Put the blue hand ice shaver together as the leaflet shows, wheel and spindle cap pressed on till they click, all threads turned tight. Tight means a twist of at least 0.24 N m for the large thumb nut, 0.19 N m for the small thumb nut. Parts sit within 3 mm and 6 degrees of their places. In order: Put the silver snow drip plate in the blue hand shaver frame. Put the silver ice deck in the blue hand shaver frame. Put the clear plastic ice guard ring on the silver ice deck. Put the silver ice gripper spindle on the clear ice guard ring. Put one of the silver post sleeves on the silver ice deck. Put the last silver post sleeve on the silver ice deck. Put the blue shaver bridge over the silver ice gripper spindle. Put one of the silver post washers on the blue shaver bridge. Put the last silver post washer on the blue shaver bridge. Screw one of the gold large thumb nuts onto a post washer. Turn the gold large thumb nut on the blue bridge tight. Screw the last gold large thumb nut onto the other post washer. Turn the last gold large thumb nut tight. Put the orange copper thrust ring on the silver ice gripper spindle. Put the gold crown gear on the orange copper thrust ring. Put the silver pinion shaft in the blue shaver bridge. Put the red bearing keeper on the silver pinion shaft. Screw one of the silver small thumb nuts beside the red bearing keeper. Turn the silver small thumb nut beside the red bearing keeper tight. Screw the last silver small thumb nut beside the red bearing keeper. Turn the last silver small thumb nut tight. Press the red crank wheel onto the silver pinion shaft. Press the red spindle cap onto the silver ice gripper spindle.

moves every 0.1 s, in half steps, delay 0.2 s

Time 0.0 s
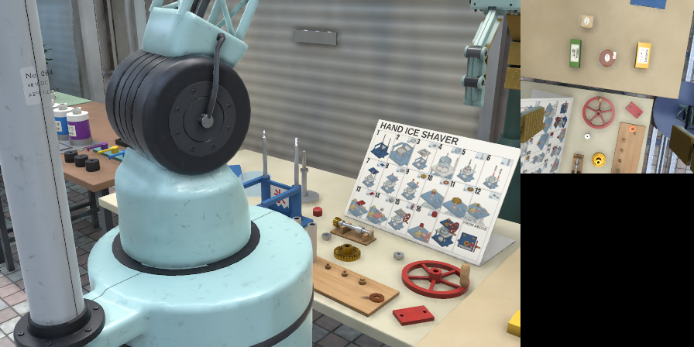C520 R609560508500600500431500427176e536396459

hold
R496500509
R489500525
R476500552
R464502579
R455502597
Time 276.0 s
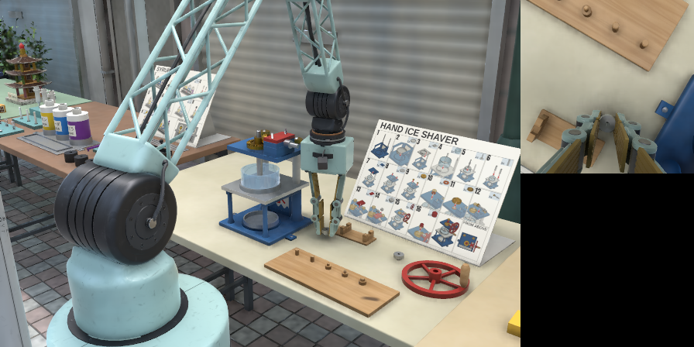C520 R540659585501600500408501540022e508470539

R500382500498486502500
R500390500498468502500
R500406500496446501500
R500424502496430501500
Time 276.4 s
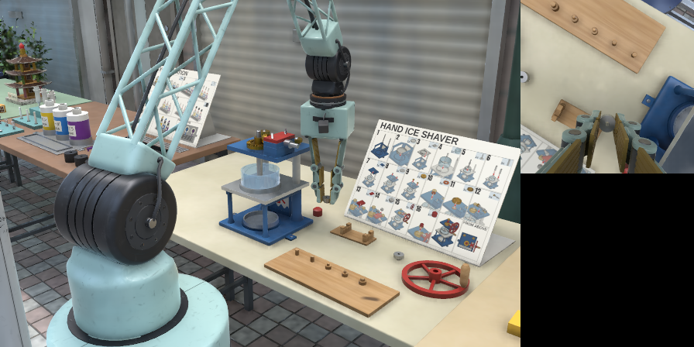C520 R540632584501600501406500533022e496453523

R500436502498424500500
R500440500498422500500
R500440500498422500500
R500440502498422500500
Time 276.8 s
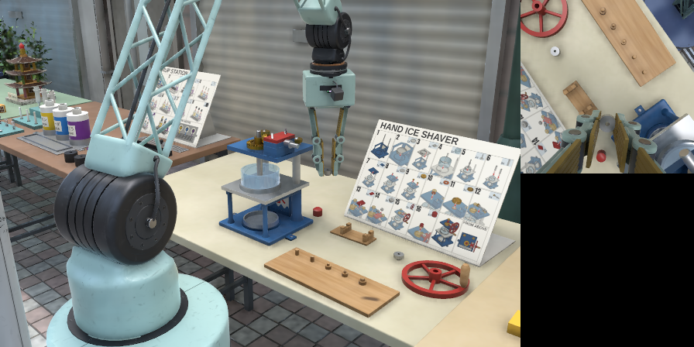C520 R540618584501600500400501490022e491449517

R498442500498422502500
R496444501498422502500
R488444501500422500500
R478450501500422500500
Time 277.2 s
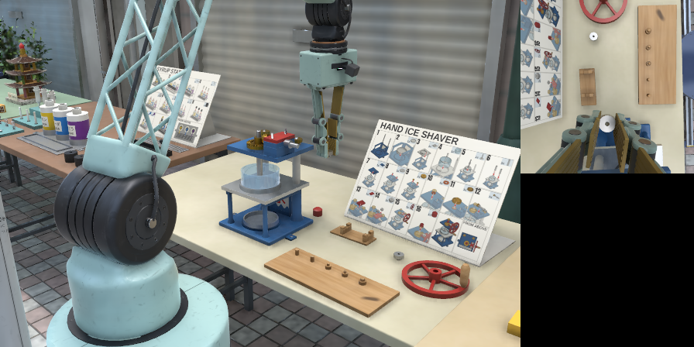C520 R540605584501600500423500437022e487444511

R465456501500422500500
R458466503498422500500
R447474503498424500500
R445482501498424502500
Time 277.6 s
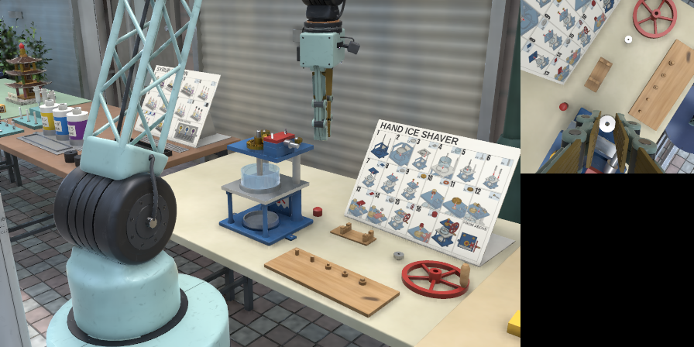C520 R536594585501600501471501404022e481440505

R443486502498422502500
R443486502498422502500
R437486503498422502500
R435488501498426502500
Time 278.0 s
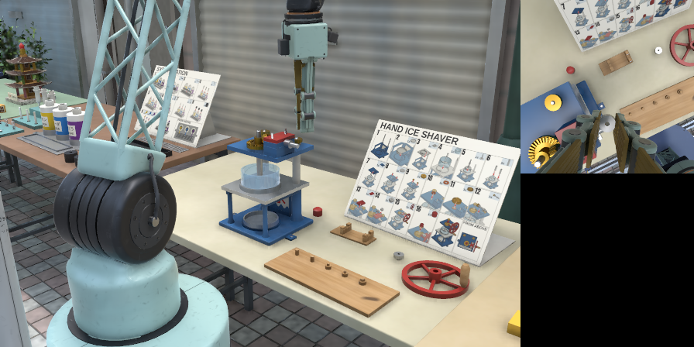C520 R524589585501600500528500404022e474437502

R433486502501442504500
R437488501501462504500
R453492502501480504500
R470496502
